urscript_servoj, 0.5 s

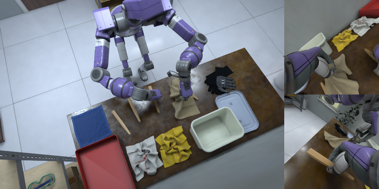R joints 107 27 -60 79 94 -78 -43, 580 -27 48, 1 2 -100, 3 100 2, 17, tips 15 29 124, 24 62 125, 7 62 125, -10 42 56. L joints 114 33 -61 92 51 -89 48, 649 126 116, -1 0 -100, -100 0 1, 0, tips 16 -42 122, 23 -56 125, 6 -54 124, -10 -43 56. Torso joints 264. Base. Camera 943 -234 1200, -33 11 -94, 33 94 0
servoj([1.8676, 0.4731, -1.0455, 1.3820, 1.6447, -1.3626, -0.7524]) # right
rq_move(209) # right
set_thumb([0.015, 0.029, 0.124]) # right
set_index([0.024, 0.062, 0.125]) # right
set_middle([0.007, 0.062, 0.125]) # right
set_ring([-0.010, 0.042, 0.056]) # right
servoj([1.9887, 0.5768, -1.0603, 1.6030, 0.8879, -1.5552, 0.8434]) # left
rq_move(255) # left
set_thumb([0.016, -0.042, 0.122]) # left
set_index([0.023, -0.056, 0.125]) # left
set_middle([0.006, -0.054, 0.124]) # left
set_ring([-0.010, -0.043, 0.056]) # left
set_torso([0.264])
set_base([0.000, 0.000, 0.0000])

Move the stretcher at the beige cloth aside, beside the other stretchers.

servoj([1.8578, 0.6727, -0.9973, 1.3097, 1.7964, -1.5119, -1.0589]) # right
rq_move(248) # right
set_thumb([0.016, 0.043, 0.120]) # right
set_index([0.023, 0.055, 0.123]) # right
set_middle([0.006, 0.055, 0.122]) # right
servoj([1.9884, 0.4899, -1.0918, 1.5990, 0.8451, -1.5793, 0.9185]) # left
rq_move(254) # left
set_thumb([0.017, -0.050, 0.119]) # left
set_index([0.022, -0.050, 0.123]) # left
set_middle([0.006, -0.052, 0.122]) # left
